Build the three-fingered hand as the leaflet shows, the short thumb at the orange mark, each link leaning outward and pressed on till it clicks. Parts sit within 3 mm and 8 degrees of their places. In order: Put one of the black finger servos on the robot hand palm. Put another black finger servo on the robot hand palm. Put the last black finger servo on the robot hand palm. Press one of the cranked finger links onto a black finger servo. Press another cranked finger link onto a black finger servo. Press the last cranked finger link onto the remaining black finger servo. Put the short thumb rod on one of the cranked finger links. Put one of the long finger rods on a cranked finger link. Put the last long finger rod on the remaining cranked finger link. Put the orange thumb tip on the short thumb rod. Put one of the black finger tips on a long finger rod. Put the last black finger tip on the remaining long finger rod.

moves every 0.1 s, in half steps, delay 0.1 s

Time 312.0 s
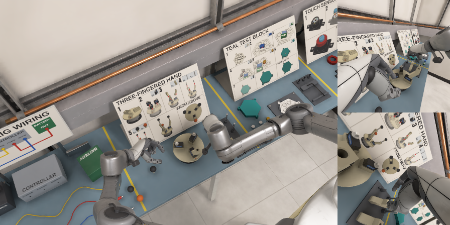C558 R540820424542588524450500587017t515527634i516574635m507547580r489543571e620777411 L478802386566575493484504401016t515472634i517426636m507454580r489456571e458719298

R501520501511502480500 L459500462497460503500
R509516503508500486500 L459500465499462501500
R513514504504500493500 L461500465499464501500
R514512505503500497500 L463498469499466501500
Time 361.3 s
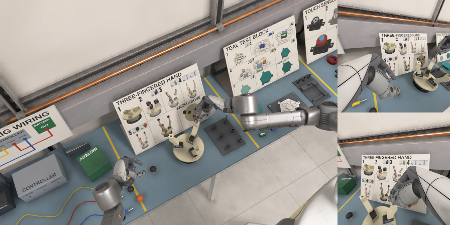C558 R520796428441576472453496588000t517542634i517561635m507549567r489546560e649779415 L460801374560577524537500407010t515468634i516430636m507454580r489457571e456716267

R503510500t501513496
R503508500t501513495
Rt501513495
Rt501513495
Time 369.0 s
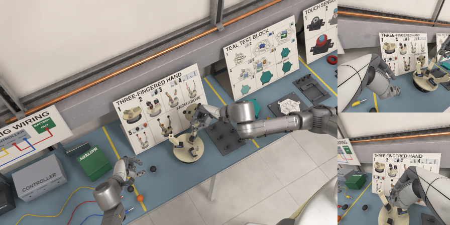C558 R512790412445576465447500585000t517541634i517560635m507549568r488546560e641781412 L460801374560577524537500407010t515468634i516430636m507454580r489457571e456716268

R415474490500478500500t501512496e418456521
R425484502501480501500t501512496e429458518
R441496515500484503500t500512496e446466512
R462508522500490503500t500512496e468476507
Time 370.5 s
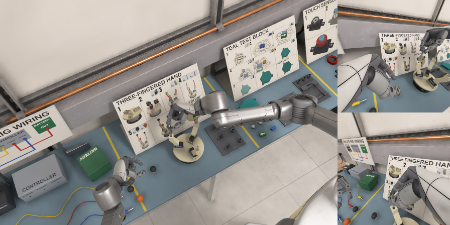C558 R491790414452576455432500573000t517541634i517560635m507549568r488546560e620770418 L460801374560577524537500407010t515468634i516430636m507454580r489457571e456716267

Rt500512496
Rt500512496
Rt500512496
R504500499t500512496
R504504499501500501500t500512496
R506508497503500503500t500512496
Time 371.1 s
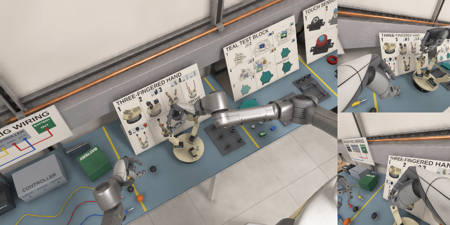C558 R491790413452576455432500573000t517541634i517560635m507549568r488546560e621770418 L460801374560577524537500407010t515468634i516430636m507454580r489457571e456716267

R504508496503500506500t500512496
R504508496t500512496
R504506499t500512496
R504504499501500501500t500512496
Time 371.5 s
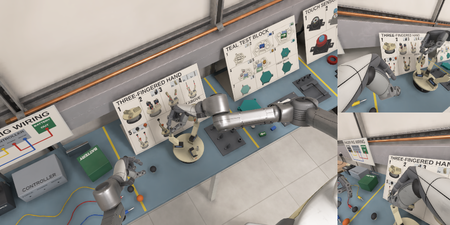C558 R491792413451575456432497573000t517541634i517560635m507549568r488546560e622772416 L460801374560577524537500407010t515468634i516430636m507454580r489457571e456716267

R503504500t500512496
R503504500t500512496
R503504500t500512496
R504504499t500512496
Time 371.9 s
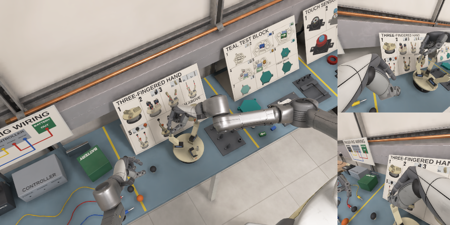C558 R491793413450575457432497573000t517541634i517560635m507549568r488546560e622773415 L460801374560577524537500407010t515468634i516430636m507454580r489457571e456716267

R504506499t500512496
R503508500t500512496
R503510500t500512496
R504510499t500512496
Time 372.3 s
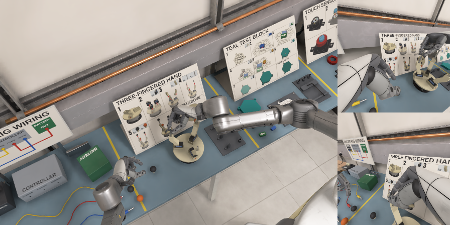C558 R491795413450575457432497573000t517541634i517560635m507549568r488546560e622774415 L460801374560577524537500407010t515468634i516430636m507454580r489457571e456716267

R504510499t500512496
R503510500t500512496
R503508500t500512496
Rt500512496
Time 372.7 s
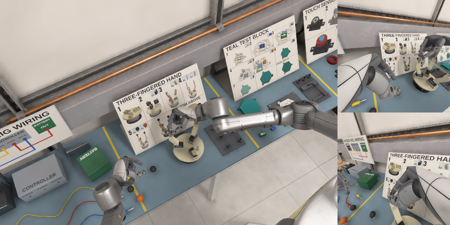C558 R491798413450575457432497573000t517541634i517560635m507549568r488546560e622775414 L460801374560577524537500407010t515468634i516430636m507454580r489457571e456716267

Rt500512496
Rt500512496
Rt500512496
Rt500506498i501493498 Lt500503500i500498500
Rt500501500i500499500 Lt499506500i500494500
R503496500t500499500i500501500 Lt499509500i500491500
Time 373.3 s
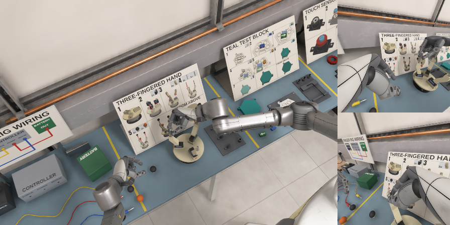C558 R491798413450575457432497573000t517541634i517560635m507549568r488546560e622775414 L460801374560577524537500407010t515468634i517430636m507454580r489457571e456716267

hold
R506492500t500499500i500501500 L501502493500498500500
R510488504i500501500 L497514483500492500500
R517480511t499496500i499505500 L491526469499484501500
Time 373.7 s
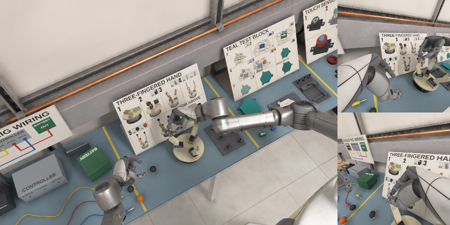C558 R491797413450575457432497573000t517539634i517561636m507549568r488546560e622775414 L460802374560577524537500407023t514477634i517421636m507453580r489457571e456716267

R527470521t499493500i499507500m500498504r500498505 L487540453499474501500
R544460529t499494500m500499504r501497507 L480548441500468503500
R564456535499502499500m500499508r501497507 L477556430500464503500
R582460533499504499500r501499506e570474535 L475560425500460503500
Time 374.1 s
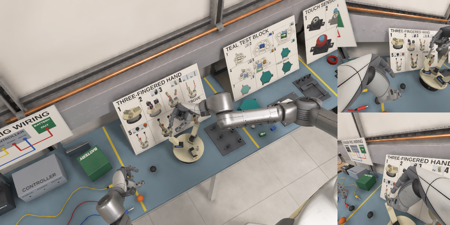C558 R496792417450575457432496573008t516533634i517568636m507547571r489544564e627772418 L457809366555577533551500414024t514477634i517421636m507453580r489457571e458724256

R598470529500504497500m499501504r500500504 L475562425499458501500
R606482523500504497500m499500502 L477564430499460501500
R611492521499506499500m500500502 L481562442499464501500
R611498518499506499500m500500502r500500501 L490558459500468503500
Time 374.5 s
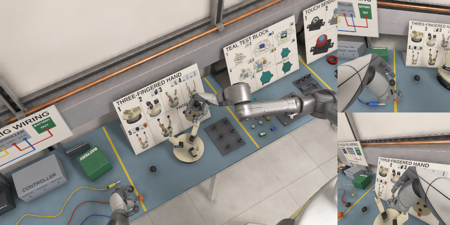C558 R517786424449576459435497576010t515532634i516569636m507547577r489543571e650769423 L450823350542578546575499433024t514477634i517421636m507453580r489457571e471747233

R612504517499504499500m500500502 L498552479500474503500
R610512516499504499500m500500502 L504544496499480501500
R610520516499504499500e607480487 L509532508
R606528514497504497500 L510518513
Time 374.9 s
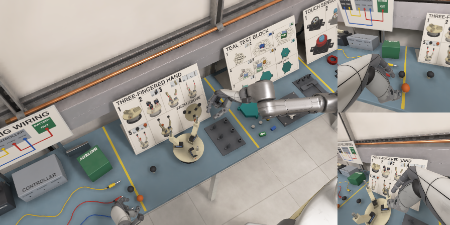C558 R537786427448576461438498578010t515532634i516569636m507547579r489543571e666768421 L448833347534579551584500446024t514477634i517421636m507453580r489457571e479759230

R601534514497504497500 L507506507500498503500
R591540513499504499500
R576542510499504499500
R561542506499504499500
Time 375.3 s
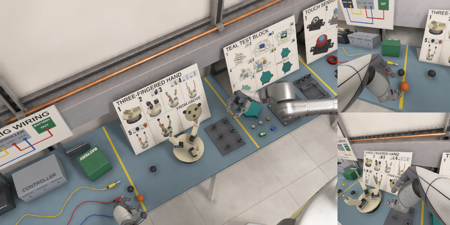C558 R557793430448576462440499580010t515532634i516569636m507547580r489543571e686765416 L449835348532579552585500448024t514477634i517421636m507453580r489457571e481763231

R545538505
R531528505501502499500
hold
R506502500
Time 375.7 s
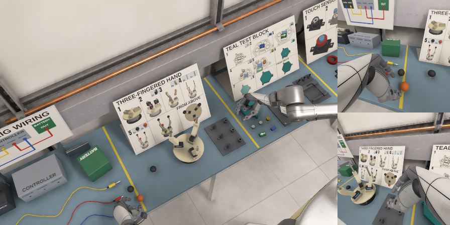C558 R567801432448577463442500582010t515532634i516569636m507547580r489543571e695765411 L449835348532579552585500448024t514477634i517421636m507453580r489457571e481763231

hold
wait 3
R500500497
L500496497
hold
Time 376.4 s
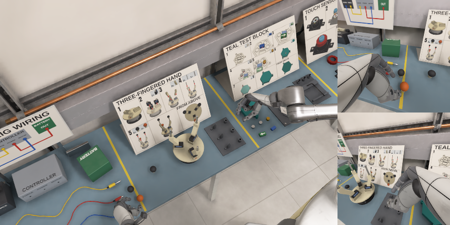C558 R567801431448577463442500582010t515532634i516569636m507547580r489543571e695765411 L449835348532579552585500448024t514477634i517421636m507453580r489457571e481763231

L501498499
hold
hold
L506504506
R501498499 L510514513e497510517
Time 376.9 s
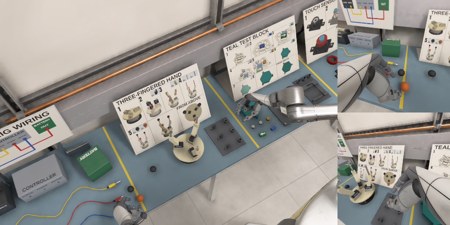C558 R567801431448577463442500582010t515532634i516569636m507547580r489543571e695765411 L449835348532579552585500448024t514477634i517421636m507453580r489457571e481764231

L516524521e500520525
L519528527e506530528
L519528524500500497500e510532527
L514520520
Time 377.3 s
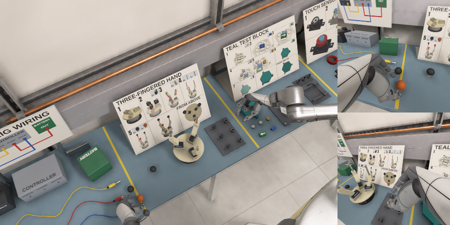C558 R567801431448577463442500582010t515532634i516569636m507547580r489543571e695765411 L452840352532579552585500448024t514477634i517421636m507453580r489457571e482767235

L510514513500500500500
L509508508
hold
hold
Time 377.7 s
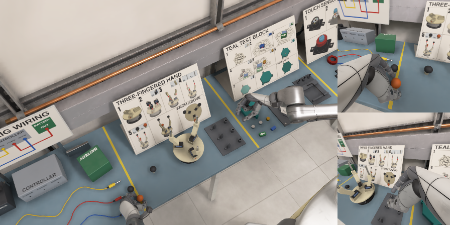C558 R567801431448577463442500582010t515532634i516569636m507547580r489543571e695765411 L454843355532579552585499447024t514477634i517421636m507453580r489457571e484771238

L501500499
hold
Lt501497500i500502500
Lt501494500i500506500
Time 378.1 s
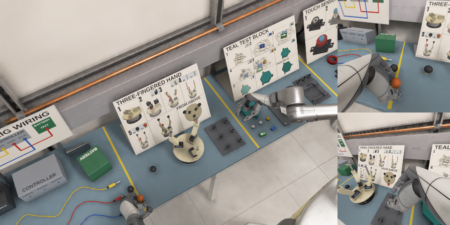C558 R567801431448577463442500582010t515532634i516569636m507547580r489543571e695765411 L454844355532579552585500447024t514477634i517421636m507453580r489457571e484772238

Lt501494500
Lt501495500i500506500
Lt501496500i500506500
Lt501496500i500506500
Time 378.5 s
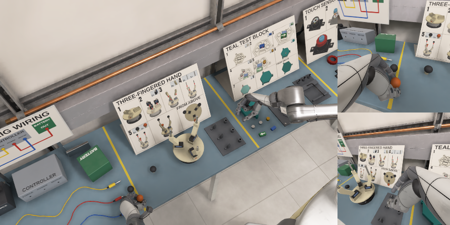C558 R567801431448577463442500582010t515532634i516569636m507547580r489543571e695765411 L454844355532579552585500448015t515471634i517427636m507453580r489457571e484772238

Lt500498499i500504499
Lt500498499m500500498r500500498
Lm500500497
Li500502499r500499497
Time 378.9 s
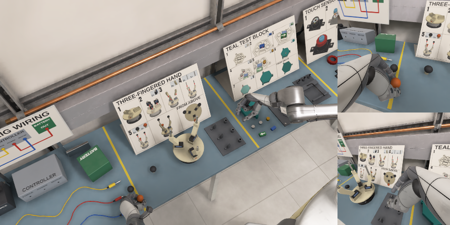C558 R567801431448577463442500582010t515532634i516569636m507547580r489543571e695765411 L454844355532579552585500448014t515471634i517429636m507453579r489457570e484772238

hold
hold
Lm500500498
hold
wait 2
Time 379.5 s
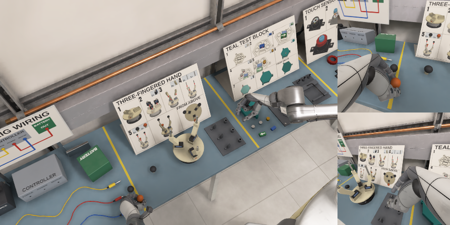C558 R567801431448577463442500582010t515532634i516569636m507547580r489543571e695765411 L454844355532579552585500448014t515471634i517429635m507453576r489456568e484772238

L501490499
L501480499
L504462501501502501500
L513446507
L533434518501506501500
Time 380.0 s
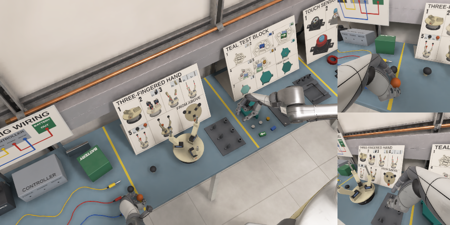C558 R567801431448577463442500582010t515532634i516569636m507547580r489543571e695765411 L454839356532579552585500447014t515471634i517429635m507453576r489456568e482768236

L551428531501508501500
L564426540501510501500
L570426543501510501500e475476520
L574428544501510501500e475480526
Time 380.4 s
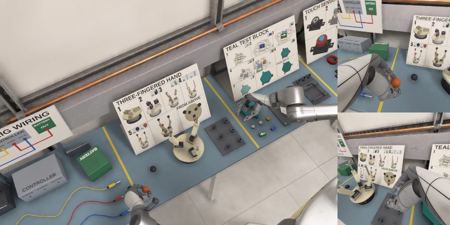C558 R567801431448577463442500582010t515532634i516569636m507547580r489543571e695765411 L465824362534579551582502443014t515471634i517429635m507453576r489456568e478763237

L575432546501510501500e476488533
L577432547501510501500e479494538
L577434547501510501500e481498545
L577436547501510501500e484502551
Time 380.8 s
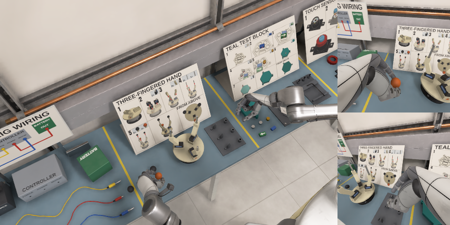C558 R567801431448577463442500582010t515532634i516569636m507547580r489543571e695765411 L478812371536579550579503438014t515471634i517429635m507453576r489456568e475762242

L580438547501510501500e485506558
L581438549501510501500e488510567
L581442549501510501500e490512574
L580444550501510501500e492512579
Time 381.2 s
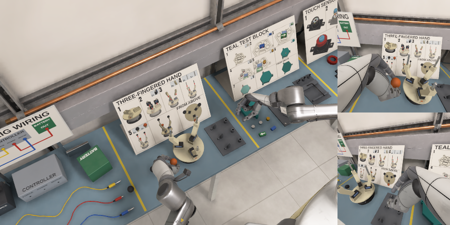C558 R567801431448577463442500582010t515532634i516569636m507547580r489543571e695765411 L494800380538579548575505433014t515471634i517429635m507453576r489456568e472763253

L577450547503508503500e497514581
L571458542503508503500
L563470536501508501500
L548488528500506500500
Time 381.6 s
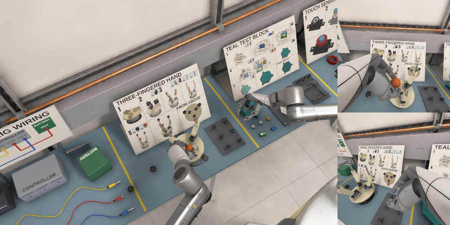C558 R567801431448577463442500582010t515532634i516569636m507547580r489543571e695765411 L510790390539579547570507429014t515471634i517429635m507453576r489456568e471766268

L533506518500504500500
L517516508
L506516500
hold
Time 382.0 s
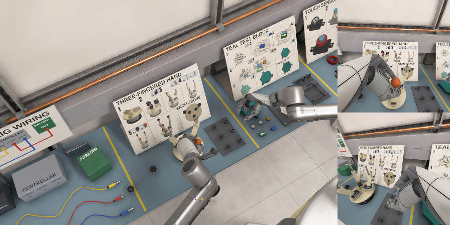C558 R567801432448577463442500582010t515532634i516569636m507547580r489543571e695765411 L517790395540579545568507427014t515471634i517429635m507453576r489456568e474770276

L500502497t499497500
Lt499497500
Lt499497500
Lt499497499
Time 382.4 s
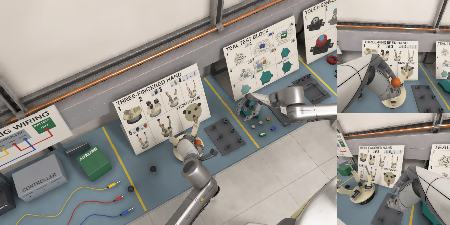C558 R567801431448577463442500582010t515532634i516569636m507547580r489543571e695765411 L517792395540579545568507427014t515471634i517429635m507453576r489456568e474771275

L500498497496500496500
L499500499490500493500
L499504499491500494500
L500510497
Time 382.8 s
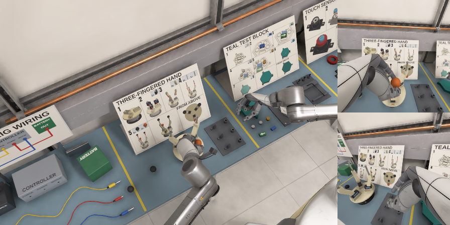C558 R567801431448577463442500582010t515532634i516569636m507547580r489543571e695765411 L517792395542580543568503427013t515471634i517429635m507453576r489456568e473769276

L500510497
L500506497
L500504497
L500504497e499496501
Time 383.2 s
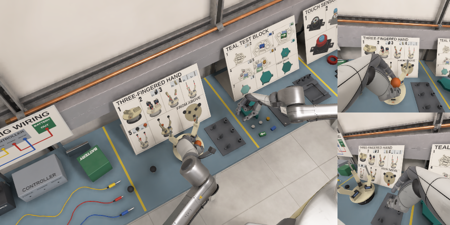C558 R567801431448577463442500582010t515532634i516569636m507547580r489543571e695765411 L517794395543580542568501427013t515471634i517429635m507453576r489456568e474770276

L500504497
L500504497
L500506497
L500506497
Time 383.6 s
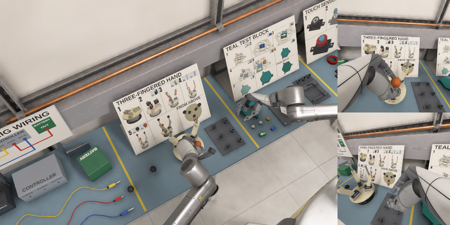C558 R567801432448577463442500582010t515532634i516569636m507547580r489543571e695765411 L517795395543580542568501427013t515471634i517429635m507453576r489456568e474770276

L500506497
L501506499
hold
hold
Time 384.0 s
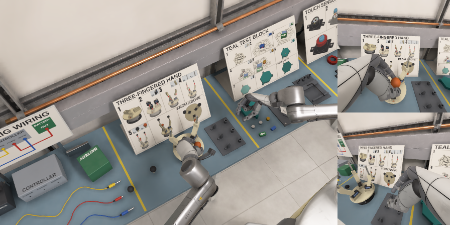C558 R567801431448577463442500582010t515532634i516569636m507547580r489543571e695765411 L517796395543580542568501427014t515471634i517429635m507453576r489456568e474770276

hold
Lt499499500i500501500
L500500497i500501500
Lt500501500i500499500
L500498497
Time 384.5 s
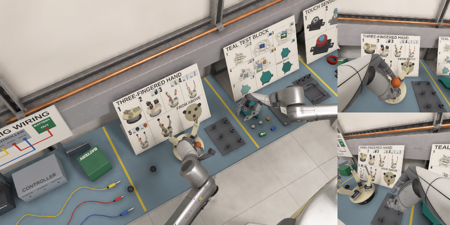C558 R567801431448577463442500582010t515532634i516569636m507547580r489543571e695765411 L517797395543580542568501427015t515472634i516428636m507453576r489456568e474771276

L500496497t500501500i500499500
L500494497t500501500i500498500
L497490494t499504500i500495500
L491484489t499507500i500493500m500500502r500500502
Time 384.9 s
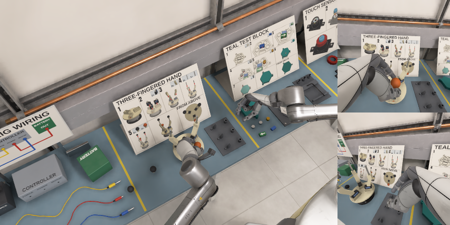C558 R567801431448577463442500582010t515532634i516569636m507547580r489543571e695765411 L517796395543580542568501427017t515473634i517427636m507453576r489456568e474770276

L481472479t499506500i500494500r500501503
L470464471500498500500m500500502
L450474460500492500500m500500503e478462454
L432496456501486499500r500500501e488472438
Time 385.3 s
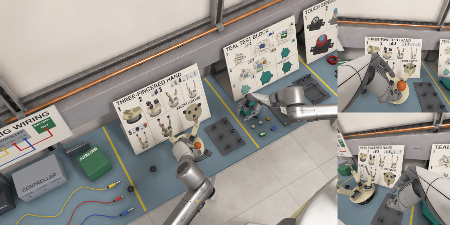C558 R567801432448577463442500582010t515532634i516569636m507547580r489543571e695765411 L512791391543580542569501428026t514479634i517420636m507453578r489457570e471766272

L420528456501480496500e502492432
L418552461501476496500e516512438
L418566467501476499500e525524446
L420572470503476500500e531530454
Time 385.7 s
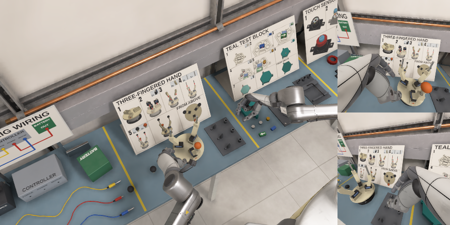C558 R567801431448577463442500582010t515532634i516569636m507547580r489543571e695765411 L495797383538579548579500438027t514479634i517420636m507453580r489457571e471764259

L425576474503476500500e535538464
L426578475503474500500e538542473
L428580480503474500500e541546484
L432584484503474497500e544550492
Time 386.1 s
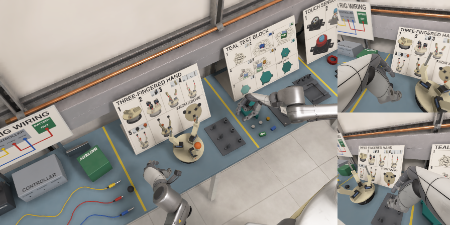C558 R567801431448577463442500582010t515532634i516569636m507547580r489543571e695765411 L477815378529578556589500454027t514479634i517420636m507453580r489457571e479772249

L440578489503478497500e542552502
L452570495503480500500e540550511
L466560503501482501500e537546519
L479550510501486501500e534540528
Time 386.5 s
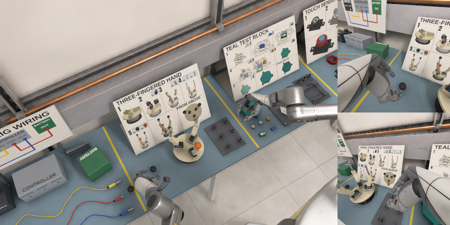C558 R567801431448577463442500582010t515532634i516569636m507547580r489543571e695765411 L467829377523577560594499466027t514479634i517420636m507453580r489457571e485779249

L495536517501490501500e526532528
L503522517e517524525
L506508511
hold
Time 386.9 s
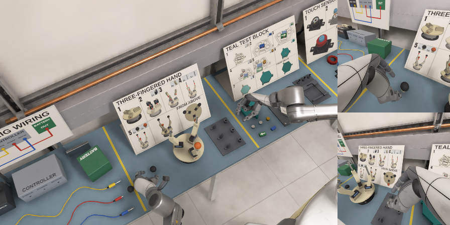C558 R567801431448577463442500582010t515532634i516569636m507547580r489543571e695765411 L465835380519576562596500471027t514479634i517420636m507453580r489457571e490785254

hold
hold
L503506506
L504516516
L509524525
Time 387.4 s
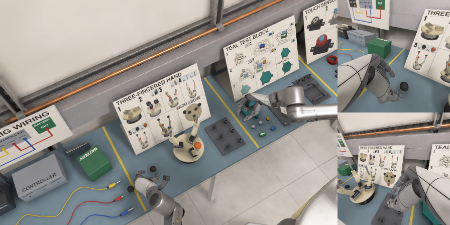C558 R567801431448577463442500582010t515532634i516569636m507547580r489543571e695765411 L465836380519576562596500471027t514479634i517420636m507453580r489457571e491786255

L509526528
L510524527
L507518521
L506512514
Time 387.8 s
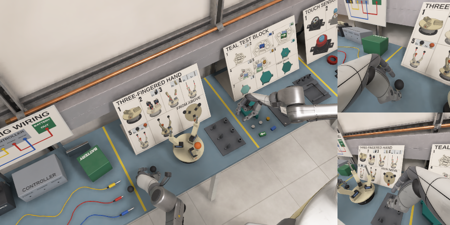C558 R567801432448577463442500582010t515532634i516569636m507547580r489543571e695765411 L467841386519576562596500471027t514479634i517420636m507453580r489457571e494790261

L504508507
hold
hold
hold
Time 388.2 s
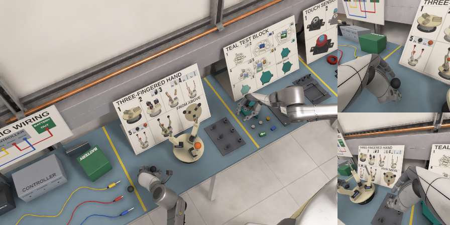C558 R567801431448577463442500582010t515532634i516569636m507547580r489543571e695765411 L468843388519576562596500471027t514479634i517420636m507453580r489457571e496792263

hold
Lt500498500i499502500
Lt501494500i500505500
Li500505500
Lt501495500i500506500
Lt501496500i500505500
Lt501496500i500505500
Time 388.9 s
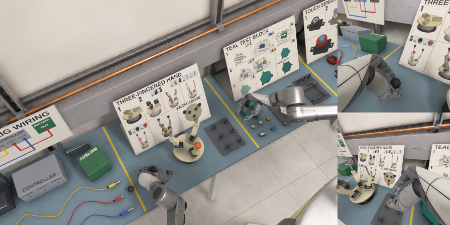C558 R567801431448577463442500582010t515532634i516569636m507547580r489543571e695765411 L468843388519576562596500471018t515473634i516425636m507453580r489457571e496792263

Lt501496500i500506500
Lt500501500i500503500
Lt500498499i500503499m500500499r500500499
Lt500497499m500500498r500500498
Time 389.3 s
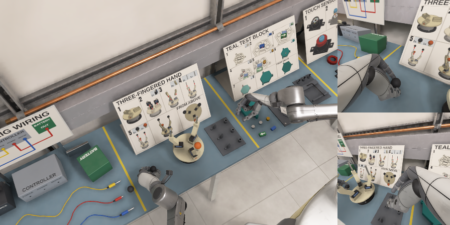C558 R567801431448577463442500582010t515532634i516569636m507547580r489543571e695765411 L468843388519576562596500471015t515472635i516429636m507453580r489457571e496792263

L500498500t501494499i500504499m500500497r500500497
L500490500
L501478499
L501460499501504501500m500500499r500499499e474478495
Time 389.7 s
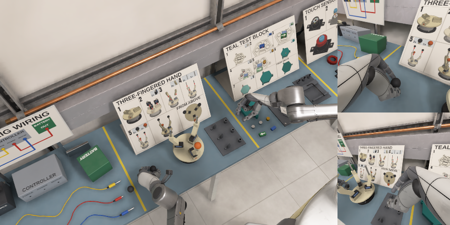C558 R567801431448577463442500582010t515532634i516569636m507547580r489543571e695765411 L467842388519576562596500471013t515471634i516429636m507453577r489457568e495791264

L501442501501510501500
L506422508501520501500
L513408515501530501500
L521400524501536501500e419418508
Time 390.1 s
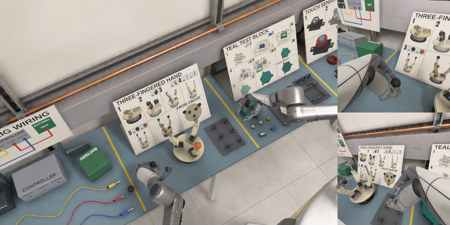C558 R567801431448577463442500582010t515532634i516569636m507547580r489543571e695765411 L469830390524576561593501462013t515471634i516429636m507453576r489456567e488785262

L524396529501536501500e418408518
L529398534503536503500e425406528
L532400536503536503500e434406533
L534402539501538501500e440406542
